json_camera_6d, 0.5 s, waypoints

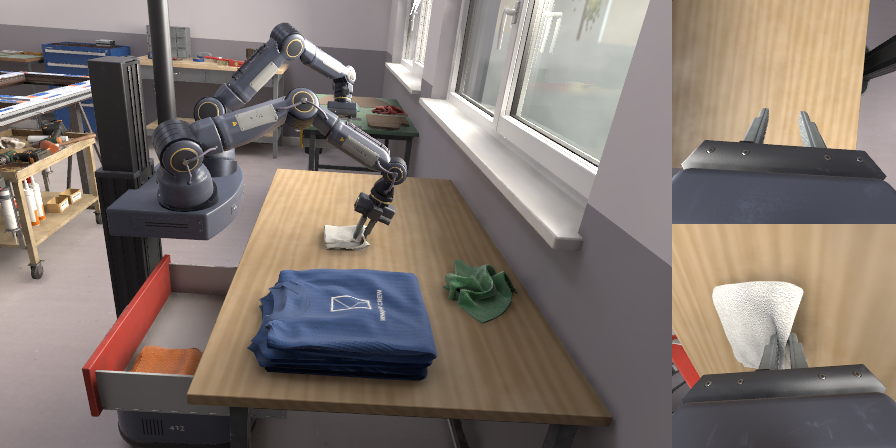R 72 35 1387, -42 83 38, 91 39 16, 14. L 17 -334 1742, -6 100 -1, -100 -6 -2, 43. Base. Camera 1421, 7 -91 -41
{"right": {"position": [0.072, 0.035, 1.387], "rotation": [0.010, -0.412, 0.911, 0.908, 0.386, 0.165], "gripper": 0.014}, "left": {"position": [0.017, -0.334, 1.742], "rotation": [0.020, -0.009, -1.000, -0.998, -0.063, -0.019], "gripper": 0.043}, "base": [0.000, 0.000, 0.000]}

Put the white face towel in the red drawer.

{"right": {"position": [0.010, -0.096, 1.308], "rotation": [0.158, -0.379, 0.912, 0.968, 0.244, -0.067], "gripper": 0.007}, "left": {"position": [0.017, -0.334, 1.742], "rotation": [0.020, -0.009, -1.000, -0.998, -0.062, -0.019], "gripper": 0.043}, "base": [0.000, 0.000, 0.000]}
